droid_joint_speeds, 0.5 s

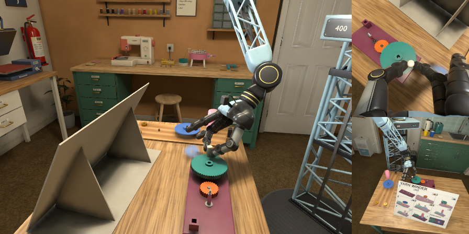R joints 48 75 31 130 3 -54 39, 621 -102 88, 65 -3 -76, -1 -100 3, 10, tips 0 -18 175, 30 108 170, 0 16 178, -30 108 170. Torso joints 729. Camera 1010 380 463, -43 -81 -40, -89 46 2

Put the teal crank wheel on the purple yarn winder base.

[-0.01, 0.02, -0.01, -0.02, -0.01, 0.00, 0.00, 1.00, 0.000, -0.002, 0.000, 0.000, 0.000, 0.000, 0.000, -0.002, -0.002, 0.000, 0.000, 0.000, 0.000]
